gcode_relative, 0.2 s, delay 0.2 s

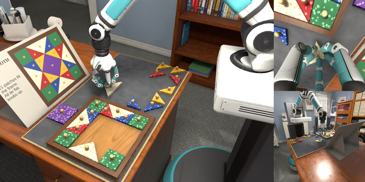R 617 35 92, 0 0 -100, 69 -72 0, 27, tips 0 -22 147, 20 -6 147, 13 18 146, -13 17 146, -21 -7 147. Base. Camera 241 770 704, 23 -74 -63, -95 -30 1

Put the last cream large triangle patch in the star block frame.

G91 G1 X0.4 Y-13.4 Z-5.5 A-0.2 B-0.1 C-1.9 S27.1
